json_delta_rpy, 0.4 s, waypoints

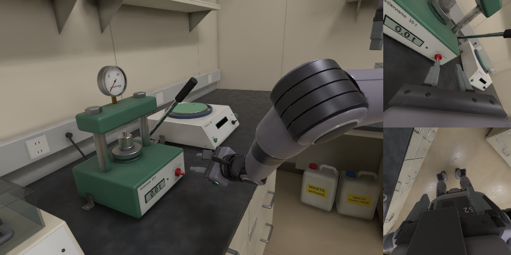R 278 32 1229, 0 0 -100, 0 -100 0, 94. L 367 582 921, 87 39 -30, 49 -62 61, 36. Camera -236 761 1274, 90 -25 -35, -28 -96 -6

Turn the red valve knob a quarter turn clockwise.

{"right": {"position": {"x": -0.1, "y": -0.1, "z": -0.1}}, "left": {"position": {"x": 2.3, "y": 11.7, "z": -19.2}, "rotation": {"roll": -6.3, "pitch": -3.6, "yaw": 7.0}}}
